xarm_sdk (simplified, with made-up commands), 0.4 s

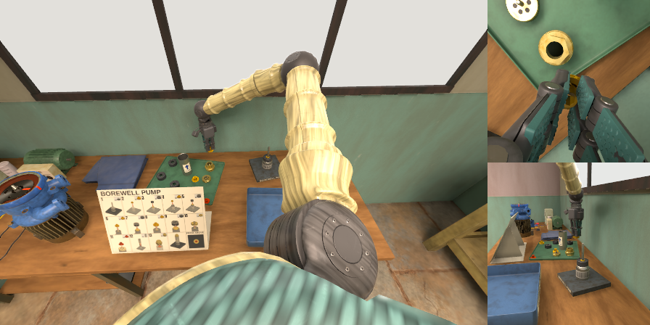R 722 -629 147, 0 0 -100, 90 -44 0, 11. Base. Head -55 45. Camera 97 -69 849, 40 -58 -71, -82 -57 0
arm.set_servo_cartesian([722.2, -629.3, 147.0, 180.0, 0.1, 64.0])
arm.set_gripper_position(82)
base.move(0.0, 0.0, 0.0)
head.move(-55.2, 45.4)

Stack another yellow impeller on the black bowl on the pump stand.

arm.set_servo_cartesian([640.2, -672.8, 177.5, 180.3, 0.2, 60.7])
arm.set_gripper_position(68)
base.move(-0.1, 0.0, 0.0)
head.move(-55.1, 45.4)
